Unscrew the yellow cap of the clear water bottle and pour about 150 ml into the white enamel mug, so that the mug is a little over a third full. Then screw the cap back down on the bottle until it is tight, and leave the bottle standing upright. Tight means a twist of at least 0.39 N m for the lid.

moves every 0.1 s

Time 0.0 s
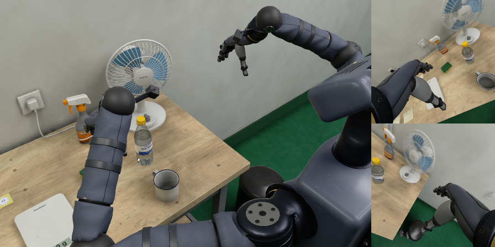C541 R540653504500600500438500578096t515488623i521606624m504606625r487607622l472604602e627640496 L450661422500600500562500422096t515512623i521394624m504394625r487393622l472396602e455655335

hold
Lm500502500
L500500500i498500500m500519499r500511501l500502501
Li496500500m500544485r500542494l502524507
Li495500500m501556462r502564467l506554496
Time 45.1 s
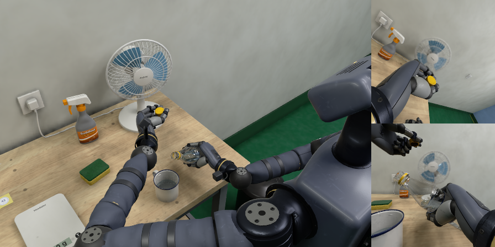C541 R500725469418550527488438577015t515525622i521561624m504550624r488556621l472585609e619714462 L482675471563509577577500437002t517464622i517439624m506455562r490457556l478458551e456661342

R502490501486501516500e505505494
R502491501486501516500e504506492
R502493502485502517500e503506491
R502495502485502517500
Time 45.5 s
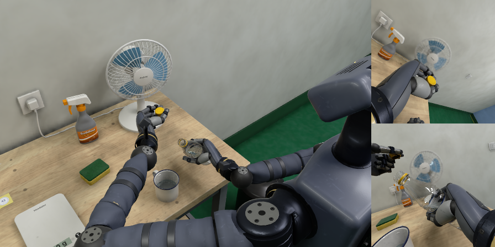C541 R500721469408533520503455589015t515525622i521561624m504550624r488556621l472585609e620717459 L482675471563509577577500436002t516464622i517439624m506455562r490457556l478458551e456661342

R503496503486502516500
R504497503486502516500
R504497504486503516500
R504499503487503515500
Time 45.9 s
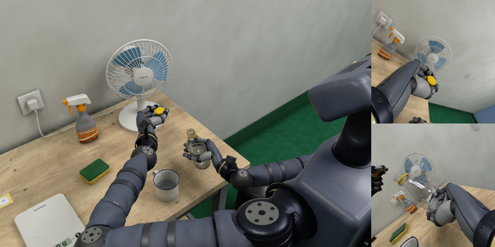C541 R501719470403513518514478596015t515525622i521561624m504550624r488556621l472585609e622720454 L482675471563509577577500437002t516464622i517439624m506455562r490457556l478458551e456661342

R503498503488502513500
R502499502490501510500e500503496
R502499502493501508500
R503499502495501506500
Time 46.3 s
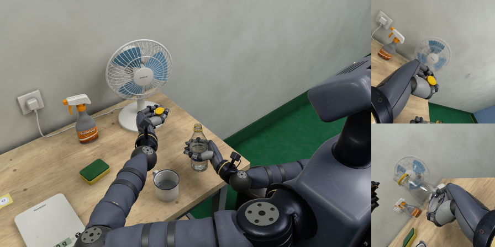C541 R502718472402500519519495598015t515525622i521561624m504550624r488556621l472585609e622722452 L482675471563509577577500436002t516464622i517439624m506455562r490457556l478458551e456661342

R503499503496501504500
hold
R501500501
R501500500500500500500
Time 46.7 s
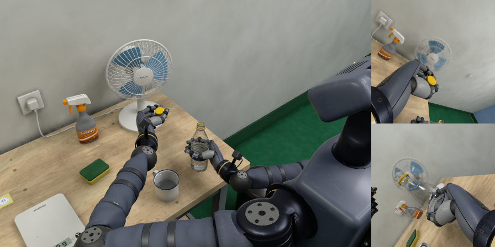C541 R503718473402496520520499598015t515525622i521561624m504550624r488556621l472585609e622722451 L482675471563509577577500436002t516464622i517439624m506455562r490457556l478458551e456661342

hold
R500499500 Lt501483494
hold
hold
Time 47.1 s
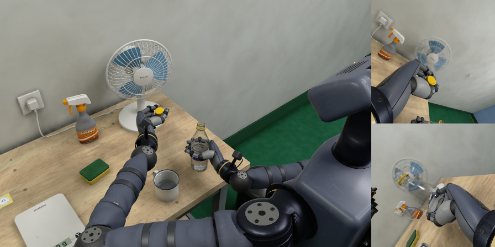C541 R503718473402496520520499598015t515525622i521561624m504550624r488556621l472585609e622722451 L482675471563509577577500437002t516464622i517439624m506455562r490457556l478458551e456661342

hold
hold
hold
hold
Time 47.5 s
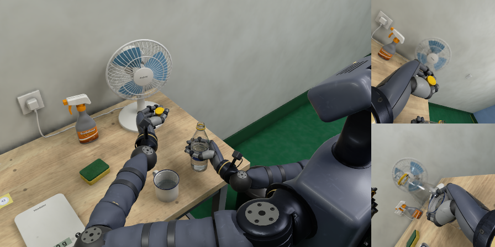C541 R503718473402496520520499598015t515525622i521561624m504550624r488556621l472585609e622722451 L482675471563509577577500437002t516464623i517439624m506455562r490457556l478458551e456661342

hold
hold
hold
hold
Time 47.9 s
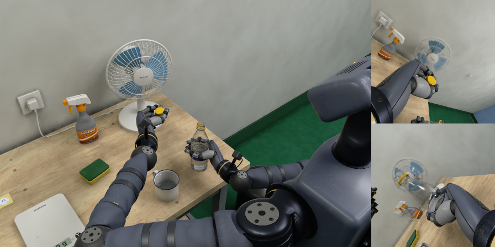C541 R503718473402496520520499598015t515525622i521561624m504550624r488556621l472585609e622722451 L482675471563509577577500437002t516464623i517439624m506455562r490457556l478458551e456661342

hold
hold
hold
hold
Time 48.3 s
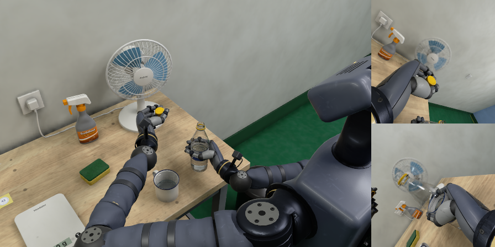C541 R503718473402496520520499598015t515525622i521561624m504550624r488556621l472585609e622722451 L482675471563509577577500437002t516464623i517439624m506455562r490457556l478458551e456661342

hold
hold
hold
hold
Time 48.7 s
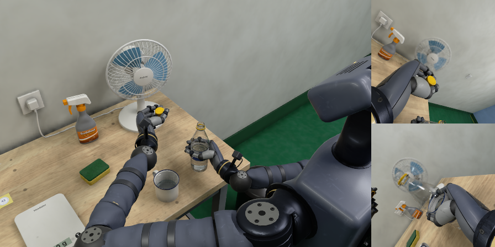C541 R503718473402496520520499598015t515525622i521561624m504550624r488556621l472585609e622722451 L482675471563509577577500437002t516464623i517439624m506455562r490457556l478458551e456661342

hold
hold
hold
Lt502483493i501514495
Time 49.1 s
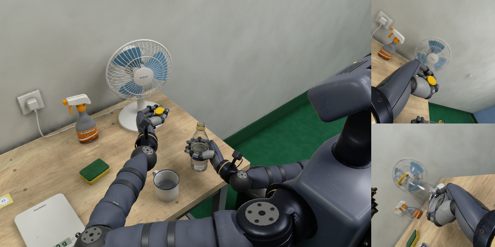C541 R503718473402496520520499598015t515525622i521561624m504550624r488556621l472585609e622722451 L482675471563509577577500437002t516464623i517439624m506455562r490457556l478458551e456661342

hold
hold
hold
hold
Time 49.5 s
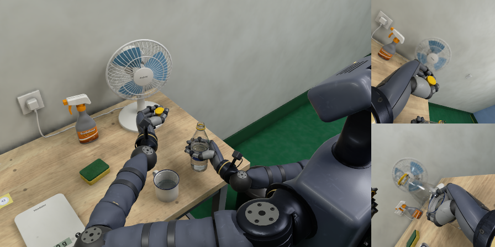C541 R503718473402496520520499598015t515525622i521561624m504550624r488556621l472585609e622722451 L482675471563509577577500437002t517464622i516439624m506455562r490457556l478458551e456661342

hold
hold
hold
hold
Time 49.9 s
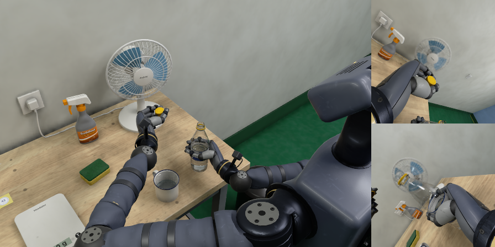C541 R503718473402496520520499598015t515525622i521561624m504550624r488556621l472585609e622722451 L482675471563509577577500437002t517464622i516439624m506455562r490457556l478458551e456661342

hold
hold
Lt500484494m500500501
hold
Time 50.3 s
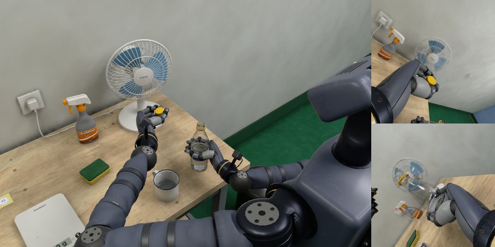C541 R503718473402496520520499598015t515525622i521561624m504550624r488556621l472585609e622722451 L482675471563509577577500437002t517464622i516439624m506455562r490457556l478458551e456661342

hold
hold
hold
hold
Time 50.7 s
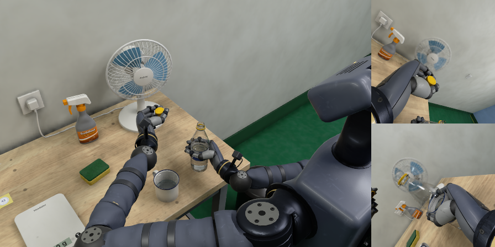C541 R503718473402496520520499598015t515525622i521561624m504550624r488556621l472585609e622722451 L482675471563509577577500437002t517464622i516439624m506455562r490457556l478458551e456661342

Lt499484494
hold
hold
hold
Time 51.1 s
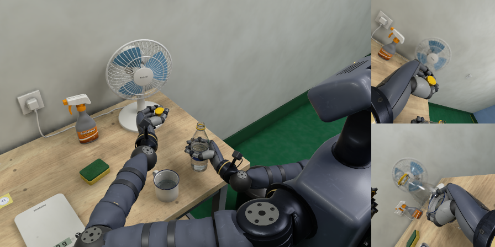C541 R503718473402496520520499598015t515525622i521561624m504550624r488556621l472585609e622722451 L482675471563509577577500437002t516464622i516439624m506455562r490457556l478458551e456661342

hold
hold
hold
hold
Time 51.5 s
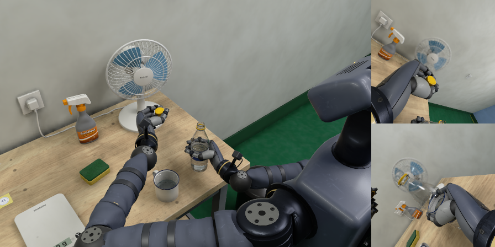C541 R503718473402496520520499598015t515525622i521561624m504550624r488556621l472585609e622722451 L482675471563509577577500437002t516464622i516439624m506455562r490457556l478458551e456661342

hold
hold
hold
hold
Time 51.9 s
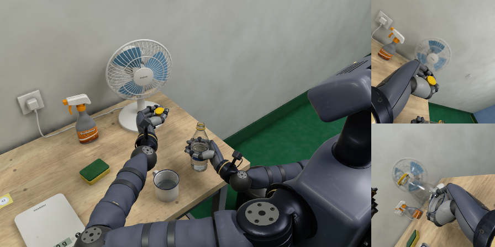C541 R503718473402496520520499598015t515525622i521561624m504550624r488556621l472585609e622722451 L482675471563509577577500437002t516464622i516439624m506455562r490457556l478458551e456661342

hold
hold
hold
hold
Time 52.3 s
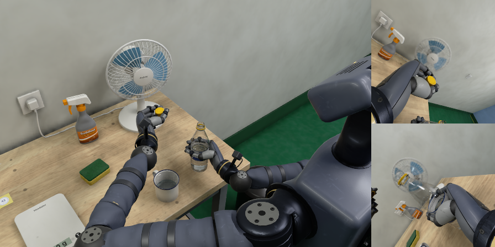C541 R503718473402496520520499598015t515525622i521561624m504550624r488556621l472585609e622722451 L482675471563509577577500437002t516464622i516439624m506455562r490457556l478458551e456661342

hold
hold
hold
Lt499483494i503515495
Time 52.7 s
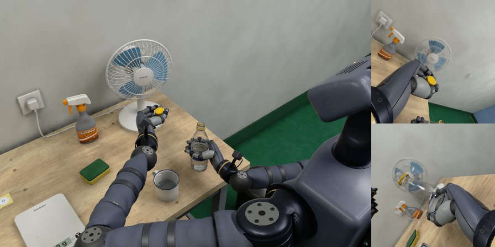C541 R503718473402496520520499598015t515525622i521561624m504550624r488556621l472585609e622722451 L482675471563509577577500437002t516464622i516439624m506455562r490457556l478458551e456661342

hold
hold
hold
hold
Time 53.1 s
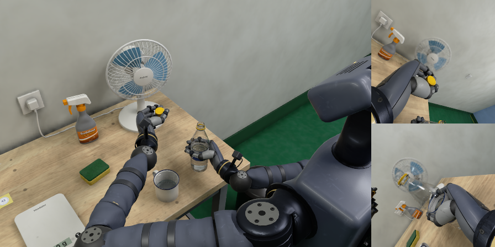C541 R503718473402496520520499598015t515525622i521561624m504550624r488556621l472585609e622722451 L482675471563509577577500437002t515464623i517439624m506455562r490457556l478458551e456661342

hold
hold
hold
hold
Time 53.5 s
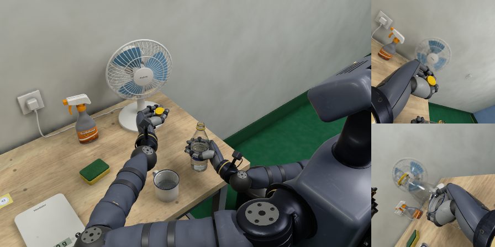C541 R503718473402496520520499598015t515525622i521561624m504550624r488556621l472585609e622722451 L482675471563509577577500437002t515464623i517439624m506455562r490457556l478458551e456661342

hold
Lt502482493i501514495
R500499499501500499500
R498499497503500496500
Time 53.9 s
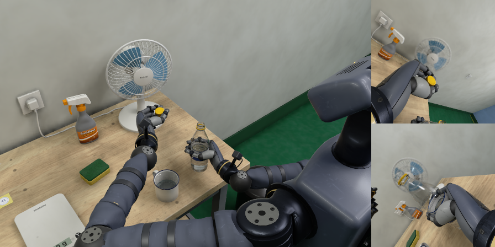C541 R503718473402496520520499598015t515525622i521561624m504550624r488556621l472585609e622722451 L482675471563509577577500437002t515464623i516439624m506455562r490457556l478458551e456661342

R497499496506499493500
R496500496510498488500
R497501496513498484500e499494511
R497500496514498483500e499493513
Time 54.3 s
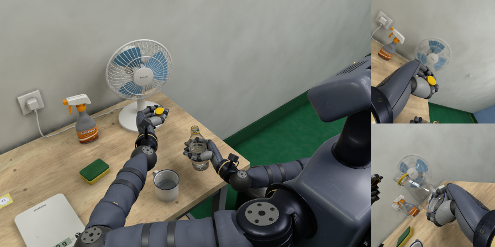C541 R502719471402510518516482597015t515525622i521561624m504550624r488556621l472585609e621720454 L482675471563509577577500437002t515464623i516439624m506455562r490457556l478458551e456661342

R497500496514497483500e499493512
R497502496515497483500e499493511
R497503496515497483500e498493510
R498503497515498483500e497493510
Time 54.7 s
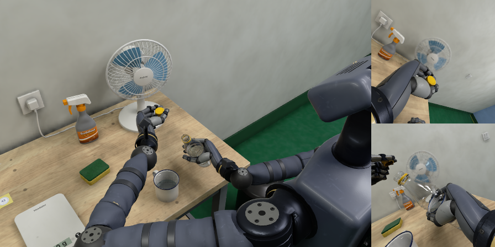C541 R500721469406530519505459591015t515525622i521561624m504550624r488556621l472585609e621718458 L482675471563509577577500437002t515464623i516439624m506455562r490457556l478458551e456661342

R498504497515498483500
R498506497515499483500
R499508498515499483500
R500510499515499483500
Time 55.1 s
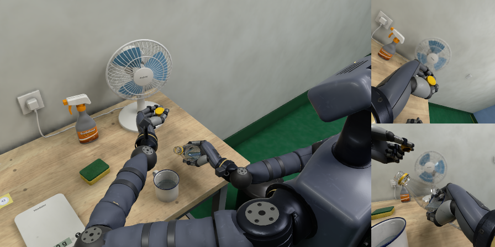C541 R500724468416547526491440579015t515525622i521561624m504550624r488556621l472585609e619715461 L482675471563509577577500437002t515464623i516439624m506455562r490457556l478458551e456661342

R500512499515500483500
R499512500513500485500e493496505
R499510501512500487500e493495505
R500507502511500488500e494495505
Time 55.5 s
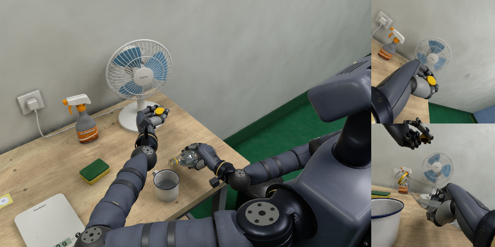C541 R500730469427558537476428566015t515525622i521561624m504550624r488556621l472585609e617714463 L482675471563509577577500437002t515464623i516439624m506455562r490457556l478458551e456661342

R500502501510500488500
R501496502510500489500
R502493501509500490500
R502493501508500491500
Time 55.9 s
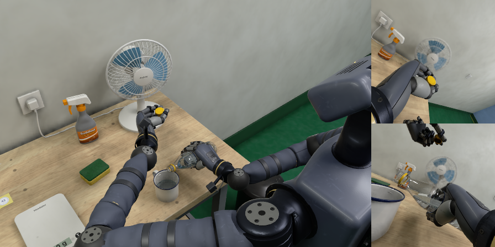C541 R500730470437563546464424555015t515525622i521561624m504550624r488556621l472585609e615712465 L482675471563509577577500437002t515464623i516439624m506455562r490457556l478458551e456661342

R501493501506500493500
R501495501505500495500
R501495500504500496500
R501496500502500497500
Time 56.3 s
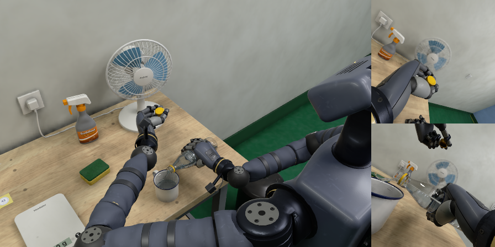C541 R501728471442564551458423548015t515525622i521561624m504550624r488556621l472585609e614710467 L482675471563509577577500437002t515464623i516439624m506455562r490457556l478458551e456661342

R500496500501500498500
Lt502483493i502514495
hold
R501500499
